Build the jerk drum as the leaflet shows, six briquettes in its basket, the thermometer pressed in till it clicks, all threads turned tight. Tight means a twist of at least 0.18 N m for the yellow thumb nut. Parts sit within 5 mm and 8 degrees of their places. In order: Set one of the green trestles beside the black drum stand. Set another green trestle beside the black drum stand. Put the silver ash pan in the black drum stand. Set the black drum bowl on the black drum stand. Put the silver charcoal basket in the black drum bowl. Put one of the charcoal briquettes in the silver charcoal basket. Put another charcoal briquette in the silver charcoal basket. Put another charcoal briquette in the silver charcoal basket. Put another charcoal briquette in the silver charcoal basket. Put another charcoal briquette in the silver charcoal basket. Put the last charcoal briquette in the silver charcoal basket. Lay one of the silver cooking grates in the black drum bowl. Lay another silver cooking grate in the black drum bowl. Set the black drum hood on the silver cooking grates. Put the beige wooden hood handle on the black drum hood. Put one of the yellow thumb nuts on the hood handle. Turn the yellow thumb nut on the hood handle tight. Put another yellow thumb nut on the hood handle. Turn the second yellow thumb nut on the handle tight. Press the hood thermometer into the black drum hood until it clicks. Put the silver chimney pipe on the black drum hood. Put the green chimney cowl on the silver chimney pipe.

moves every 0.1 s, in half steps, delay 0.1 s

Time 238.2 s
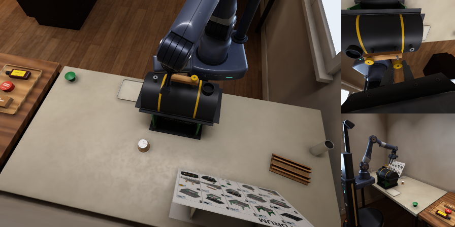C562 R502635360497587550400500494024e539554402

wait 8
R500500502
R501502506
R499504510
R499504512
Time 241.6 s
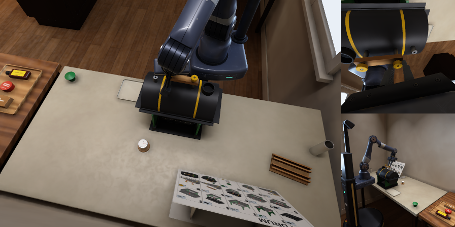C562 R502643365497586550400500494024e539554402

hold
hold
R500500500500500500511
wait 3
R500500502498500500500
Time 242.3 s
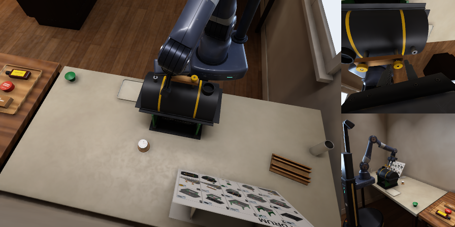C562 R502643365497586550400500494035e539554402

R500500502492500499500
R500500500486500500500
R500500500478500499500
R500502500469500498500
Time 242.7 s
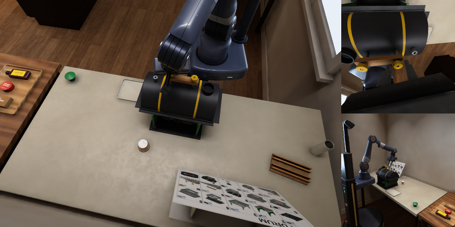C562 R502643365497589545400500494035e540553405

R500500500468502498500
R500500498468500498500
R500500498468500498500
R500500498468500498500
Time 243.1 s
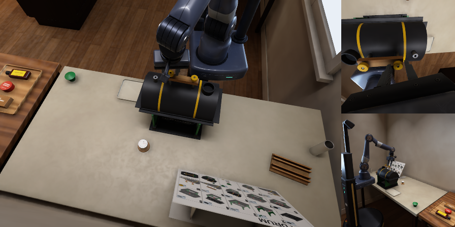C562 R502644365499597523400500494035e544550415

R500500498471500497500
R500500498480500498500
R500500500488500499500
R500500500494500501500
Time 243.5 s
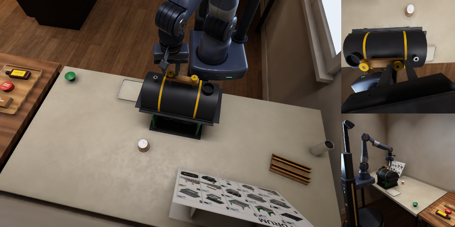C562 R502644364500600502400500495035e548549423

R500498500
hold
hold
hold
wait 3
